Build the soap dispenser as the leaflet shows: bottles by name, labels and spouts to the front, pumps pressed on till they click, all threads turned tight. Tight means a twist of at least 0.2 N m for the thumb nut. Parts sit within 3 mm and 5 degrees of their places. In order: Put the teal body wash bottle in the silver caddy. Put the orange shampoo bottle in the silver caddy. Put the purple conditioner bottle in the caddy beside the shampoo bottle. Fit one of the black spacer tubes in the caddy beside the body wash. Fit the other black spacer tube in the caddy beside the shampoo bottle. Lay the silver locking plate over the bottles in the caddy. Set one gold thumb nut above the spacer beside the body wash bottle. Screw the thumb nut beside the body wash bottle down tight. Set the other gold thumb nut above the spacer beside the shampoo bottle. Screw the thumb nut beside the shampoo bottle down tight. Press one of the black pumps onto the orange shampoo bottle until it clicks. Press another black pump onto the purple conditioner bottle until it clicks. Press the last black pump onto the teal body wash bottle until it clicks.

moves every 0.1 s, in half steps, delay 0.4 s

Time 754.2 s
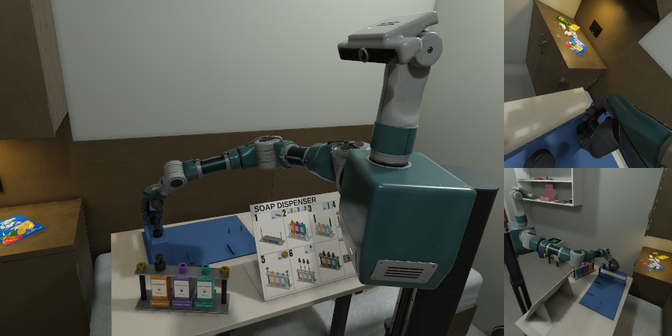C521 R417647504499600501415499552023t516527624i524564625m506565625r490540562l479540556e520581503

R503462497t501521493r500501498l500501498
R501434499
R501412499e503466508
R503394497t502523493i498490497r500501499l500501499e503458508
R503388494
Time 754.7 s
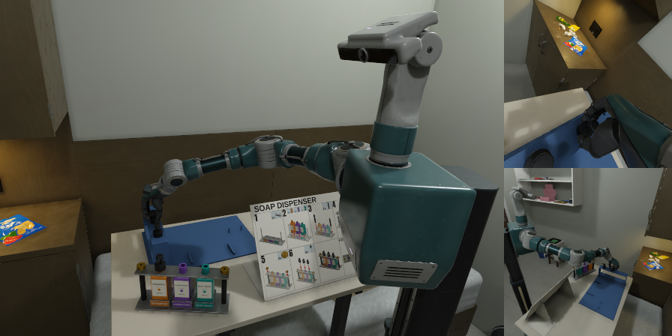C521 R417644504499600501415499552022t515527624i524563625m506565625r490541558l479540553e521579503

R507386487500506500500
R515394476501510499500
R531416450501514499500
R546444425500516500500t502527491i498488496m500486495r500501499
R557474408500516500500t503529489i497486495m500485494e504488504
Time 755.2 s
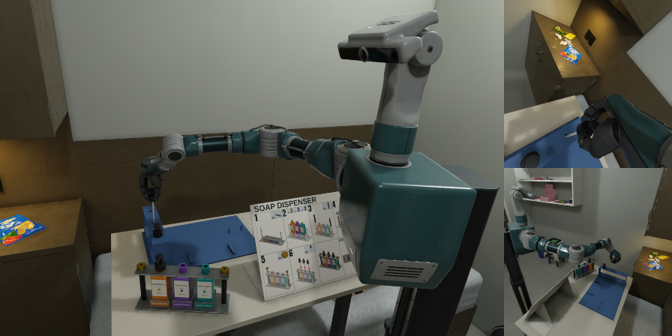C521 R418619503499600501416498554023t515527624i524563625m506565625r490542557l478542551e522570505

R560496402500518500500t503530488m500484493e500494500
R560508402499518499500t503530489e491498495
R559510401499518499500t503529489
R561510401500518497500
R563510400500518497500t502527490i498487496m499486494
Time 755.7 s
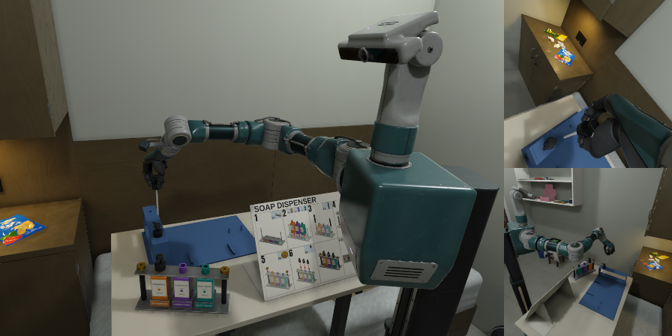C521 R429606485498600501424498565022t515527624i524563625m507565625r490543556l478542551e523566506

R563510400500518497500
R560510400499518499500t502525491i498488496
R560514400499518499500
R557520405501516499500t502524492m499487495e451476459
R542538430501512499500
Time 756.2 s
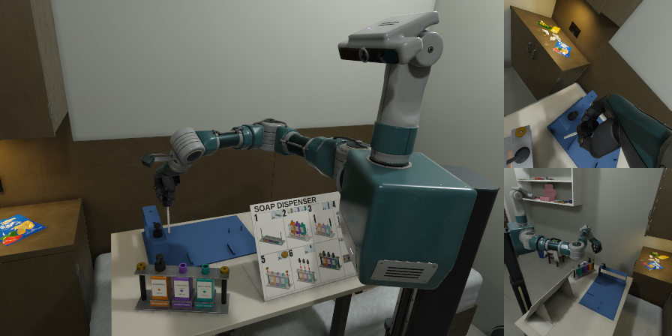C521 R444609461499600501435499576022t515527624i524564625m507565625r490543556l478542551e517567502

R525548460500508500500
R512542484t502520494i499490497m500489496
R504516496499502499500t501516495i499492497m500491496
R503500497
Ri499492498
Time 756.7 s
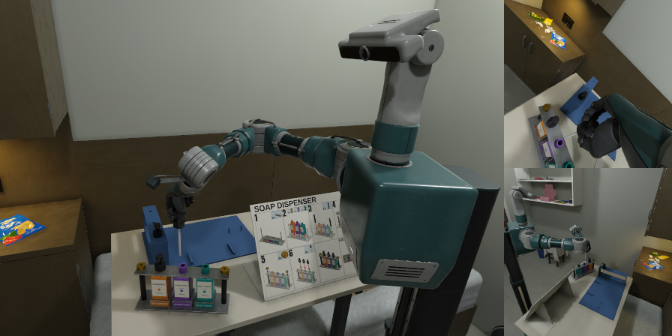C521 R455616442499600501445498583022t515527624i523564625m506565625r490543556l478542551e508567494

Rt502521494i498491498m499489496
Rt502523493i498490497m499488495
Ri498489496
Rt502523493
hold
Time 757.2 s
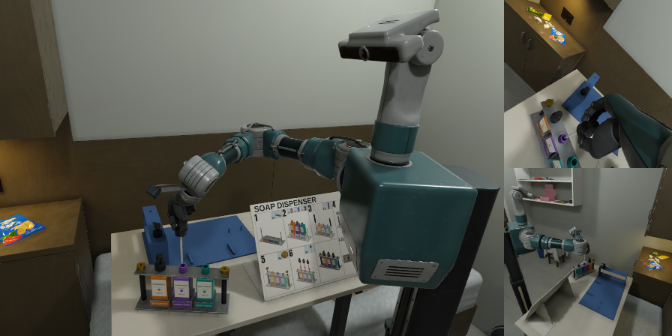C521 R455618442499600501445499584023t515527624i524564625m506565625r490543556l478542551e507568493

R501504499500506500500
R500512500500510500500e496496496
R500528500e496490496
R501542499e499498499
R503554497501502501500
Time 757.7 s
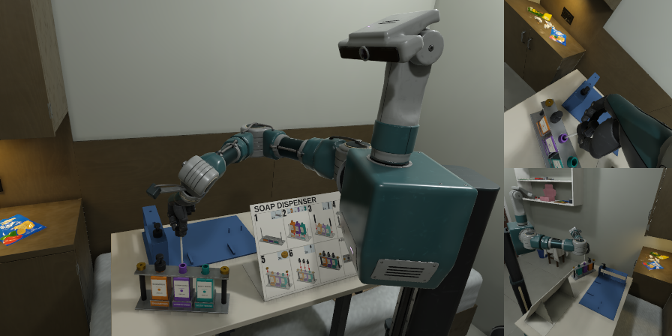C521 R455618442500600500446499584022t515527624i524563625m505565625r490543556l478542551e507568493

R504562498500500503500
R503566497500500503500
R503564500500500503500
R503560497
R503552497500500503500
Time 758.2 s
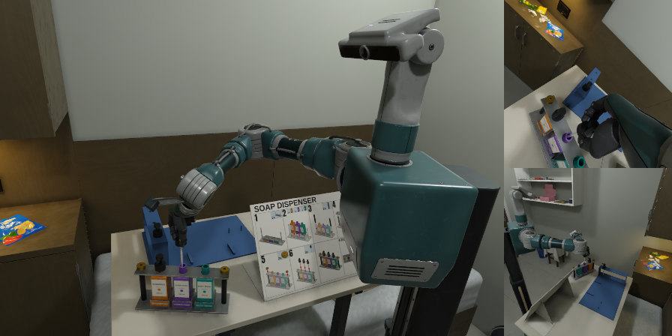C521 R455630442499600501449499586023t515527624i524563625m505565625r490543556l478542551e506570492

R503532497
hold
hold
hold
hold
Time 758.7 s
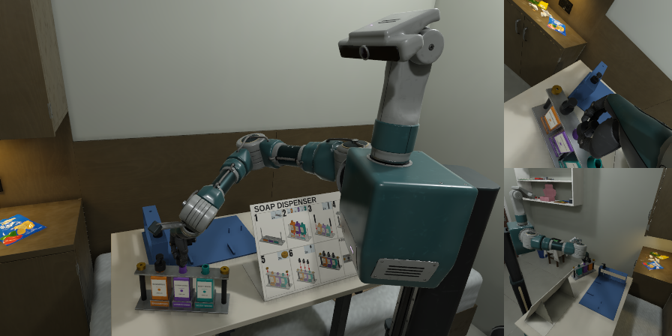C521 R455644442498600501450498586023t515526624i524563625m505565625r490543556l478542551e506578491

hold
R506498500499498499500
R506500500
R504502498
R503506497
R503510497e497498497
R501512499
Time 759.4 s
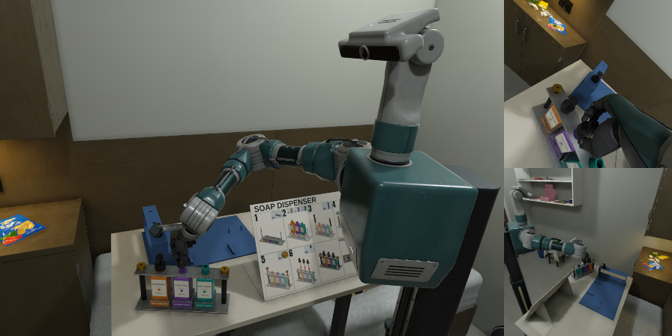C521 R456644442498600500449499586023t515526624i524563625m505565625r490543556l478542551e507578492

R501510499
R503508497
R503504497
Rt501524492i498490497
hold
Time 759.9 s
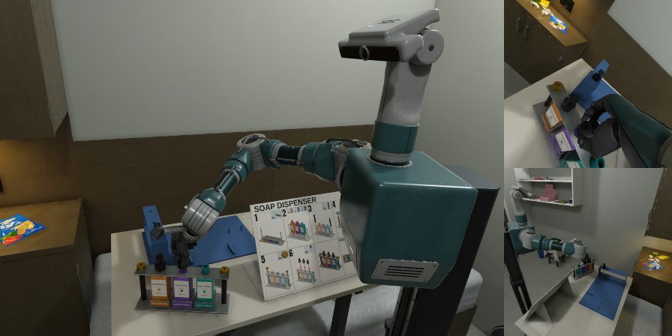C521 R455646442498600500449499586023t515526624i524563625m505565625r490543556l478542551e507578491

hold
R501502499
R501506499
R503512497
R503514497
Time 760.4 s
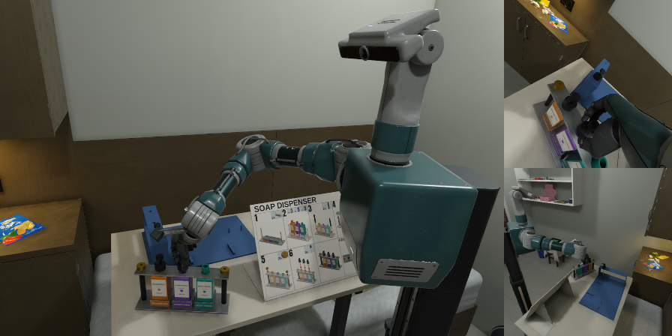C521 R456647442498600500449499586023t515526624i523563625m505565625r490543556l478542551e507578491

R504516498
R503520500t502527491i498488496m501486495
R503522500t502530489i498486495m500484494
Rt503533486i498484494m500483493
R503520500t504533486
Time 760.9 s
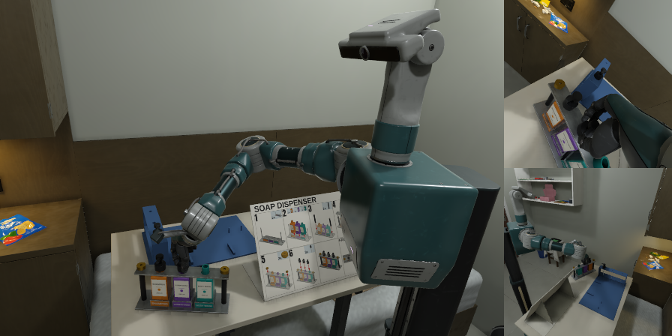C521 R455649442497600500449499586023t515527624i523563625m505565625r490543556l478542551e507579491

Rt504533487
R504512498
R504502498
R504496498
R504490498
R504488498
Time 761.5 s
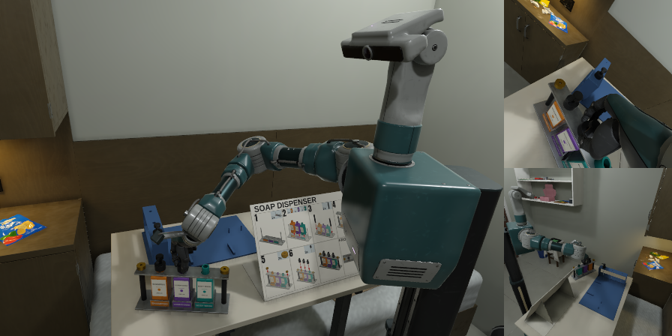C521 R455649442497600500449499586022t515526624i524562624m506565624r490543556l478542551e507580491

Rt503529490i497487496m499486495
Rt503531489i497486495m499485494
Rt503529490
Rt502528490i498486495m500485494
Rt501521494i499490497m500489496
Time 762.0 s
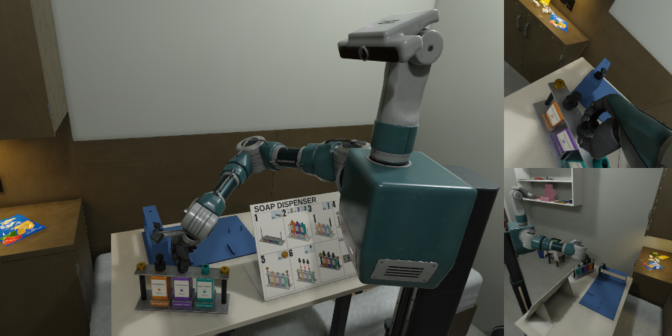C521 R456649442498600500449499586023t516526624i524563625m506565625r490543556l478542551e507579491

R503496497t500507498i499497499m500496499
R503498497t500499500i500501500m500501500
Ri499501500m500501500
Rt500499500i500502500m500502500
R501500499t500499500i500502500m500502500
Rt500495500i500506500m500506500r500499501l500499501
Rt500496500i500506500r500499502
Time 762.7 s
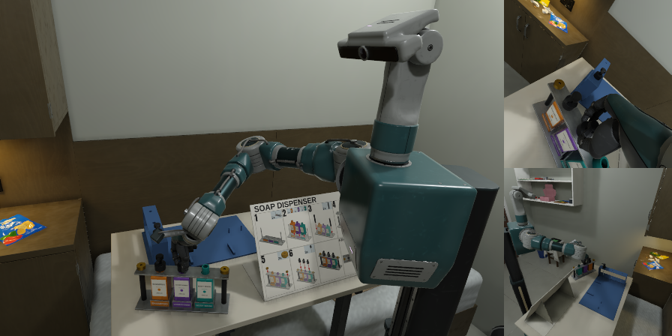C521 R456648442498600500449499586026t515524624i524565625m505567626r490543556l478542551e507579491

Rm501502500r500498506l501498505
Rt500501500r500499504l501499504
R504500498r500497504l501498504
Rr500498503l500500504
Rr500499503
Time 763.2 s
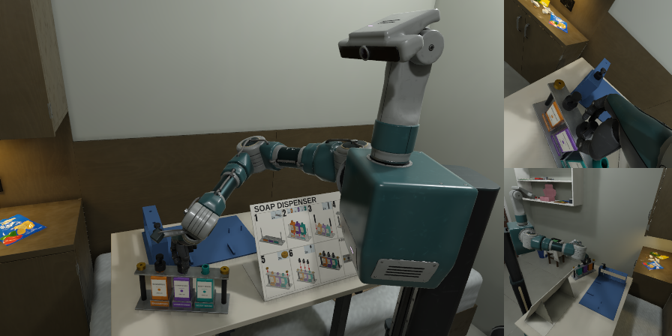C521 R456648442498600500449499586037t515520624i524571625m506573626r490542557l478541552e507579491

hold
Rr500501502l500500501
R501484499t500495500i500505500m500506500
R500458497t500490500i500510500m500511500e499476504
R496428502500496500500r500500501e503460511
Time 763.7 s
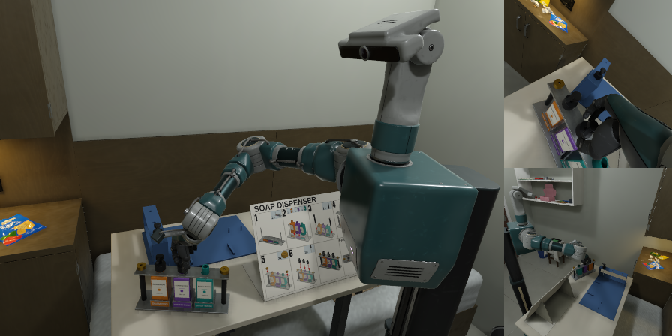C521 R456649443498600500449499586036t515521624i524572625m506572626r490539564l478539559e507579491

R490408510500490500500e512452520
R477416533501484499500
R459448560501478499500
R444480582500474500500
R438496591500472500500
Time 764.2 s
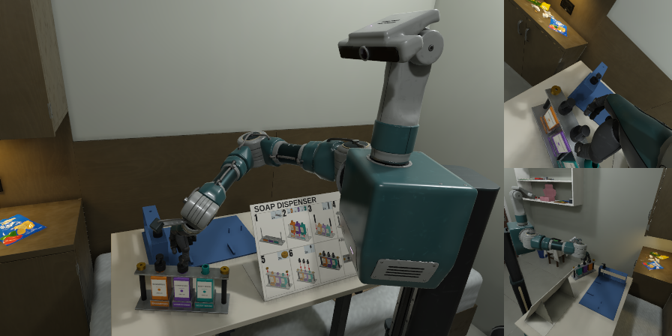C521 R455636443498600500446499584055t515512624i524582625m507582626r490540566l478539559e508573494

R437502592500470500500e543492533
R437504589501470501500e536494526
R438506588501472501500e529498519
R438512588501474501500e519502512
R451526572501478501500
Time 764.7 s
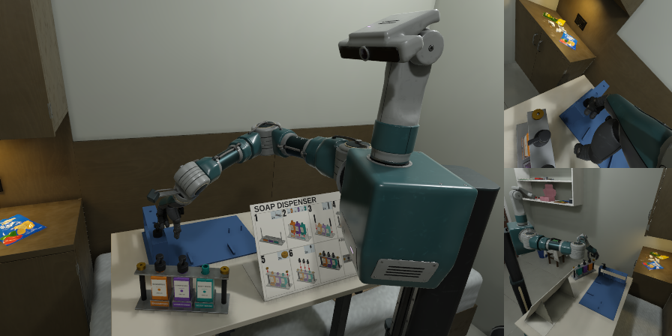C521 R441630463499600500429500570056t515511624i524582625m506583626r490540566l478539559e519568503

R473548543501484501500
R490546516501490501500
R499528501
hold
hold
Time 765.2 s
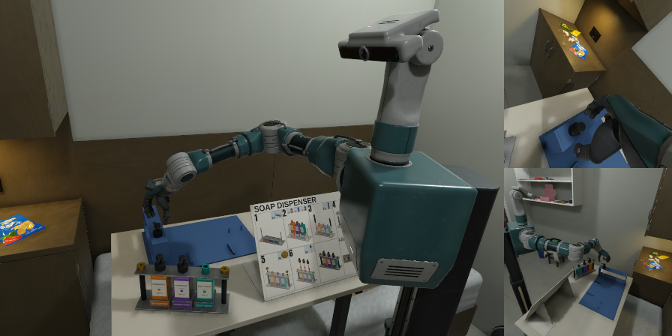C521 R428635483499600501416499554056t515511624i524582625m506583626r490540566l478539559e522569506

hold
hold
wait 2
R503496497
hold
hold
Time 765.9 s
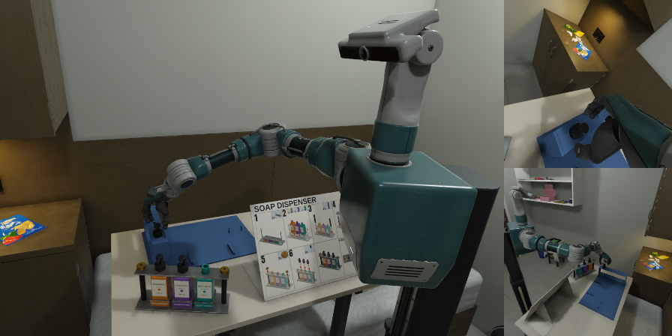C521 R427639483499600501415498552056t515511624i524582625m506583626r490540566l478539559e522570505

hold
R500516497t500504500i500497500m500497500
R498532496t500510500i500492500m500491500
R500542497499500499500t500513500i500488500m500487500
R501536499t500511500i500488500m500487500
R503522497t500510500i500488500m500487500
R503508497t500509500i500495500m500494500
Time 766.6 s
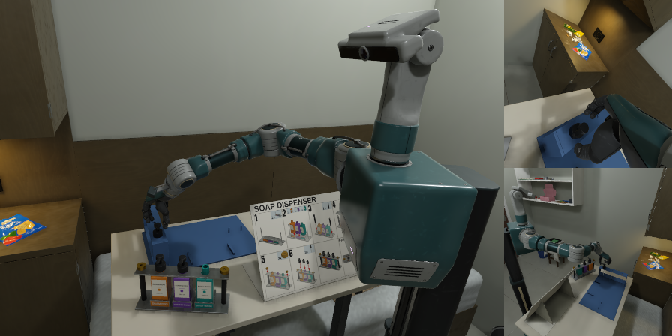C521 R427640483499600501415498552053t515513624i524580625m506581626r490540566l478539559e521571505

R503502497t500498500i500494500m500499499
Rt501512496i499494498m499492496r500501499l501500499
Rt502524491i498488496m499486494r500500497l501500497
Rt503535486i497485494m499482493
Rr500500497
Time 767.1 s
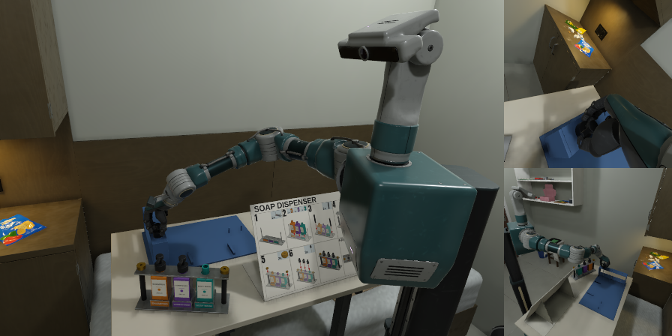C521 R427646483499600501415499552026t515525625i524566626m507567627r490540566l478539559e521574504

Rt503533487i498484495m500482493r500500497l500500498
Ri498484494l501500498
Rr499500497l501501498
R503498497t502529489i497487495m499484493r499500497l500501498
R503486497t502527490i498488496m499485494l500500498
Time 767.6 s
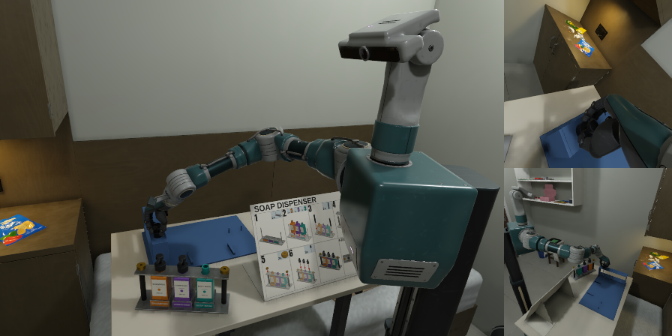C521 R427647483499600501415499552022t516528624i523564625m506565625r491540562l479539556e521574504

R503468497t502526491i498489496m499486494r500501498l500500498e504486504
R501440499t501518495i499492498m499490496r500501498l500501498e507476507
R501418499t501517495i499493498e509470508
R501402499m499491496r500501499e509466508
R504398496500502500500l500501499e509462508
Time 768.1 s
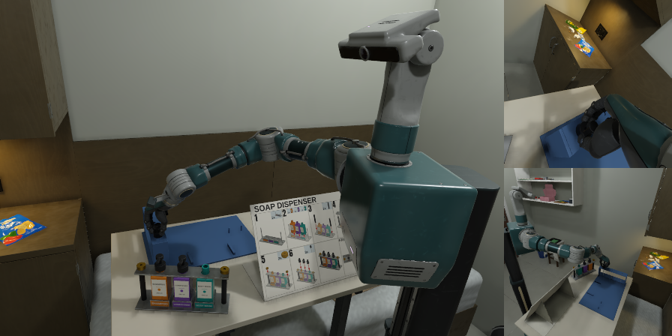C521 R427645483500600501415499552022t515527624i524563625m507565626r490540559l479540553e521573504

R514400486500506500500
R528412474500510500500t502521494i498491498m500489496r500502499
R550444454500514500500t502525492i498490497m500487495
R569478436500516500500t503528490i498487496m500485494
R579496426501518499500t503531488i497486495m499484493
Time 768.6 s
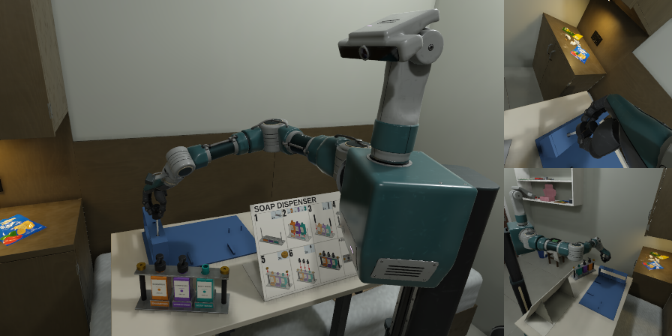C521 R427624483499600501415499553023t515527624i524564625m506565625r490541557l478542551e524564507

R580498427501520499500e493496496
R579500426501522499500t503530489e488494492
R580500425499522499500t503529489m500485494e481492488
R582502426499522499500t503528490i499487495e477504486
R582496426499520499500t502526491i499488496m500486495e471502481
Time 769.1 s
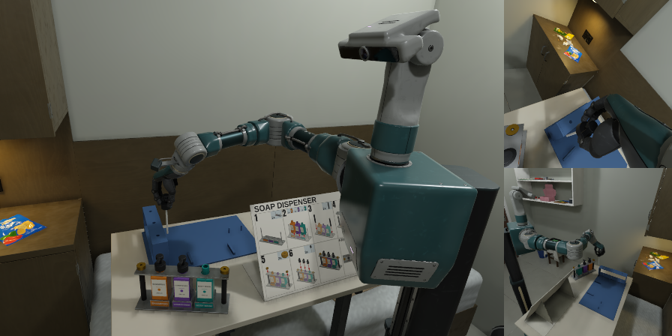C521 R442614470499600501423498564022t515527624i524563625m506565625r490543556l478542551e525562507

R580500425501520499500t502525491m500487495e461496474
R578502428501518499500t502525492i498490497e457482467
R560514443500514497500t502524492e464474471
R542528462500510497500t502523492m499488495e473480477
R521524481t502523493e484492485
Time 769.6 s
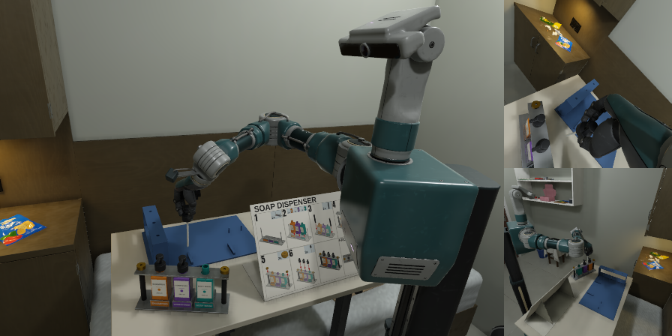C521 R462614451499600500436499577022t515527624i524563625m506565626r490543556l478542551e518561503

Ri498490497
hold
hold
hold
R503504497
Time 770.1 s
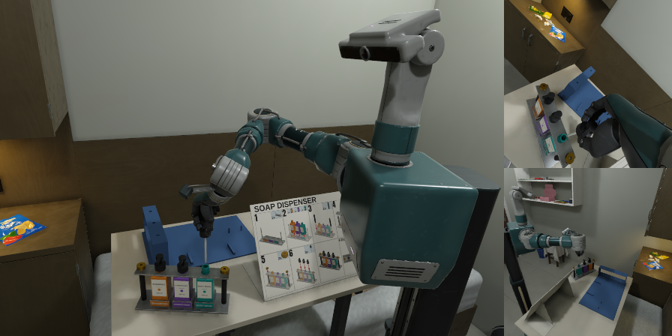C521 R473618441499600501444499583022t515527624i524563625m506565626r490543556l478542551e512557497

R504512498500498500500e504492504
R504528498e500490500
R501542499t502524492e497502500
R501560499499500499500e494520497
R503582503498500496500t502527490i498489496m500486495
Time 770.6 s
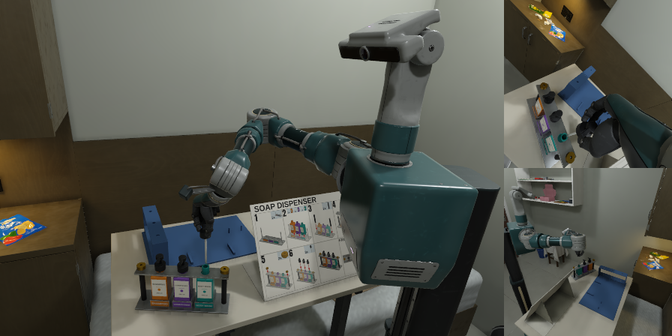C521 R473619442500600500443500582022t515527624i524563625m506565625r490543556l478542551e512556497

R499572501t502528489i498488495m500484493
R501564499499500499500
R503558497499500499500t501524491i498489496m500485494
R503552497t500519494i499492497m500488495
R503532500
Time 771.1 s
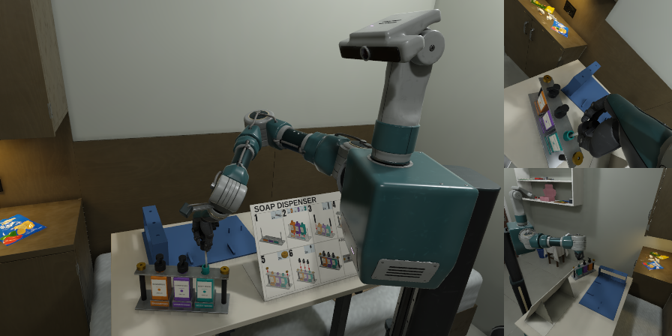C521 R472633442501600500443501582021t517528624i524562625m506565625r490543556l478542551e510561496

Ri499493498
Rt500519495
hold
Rt500520493i498492497
hold
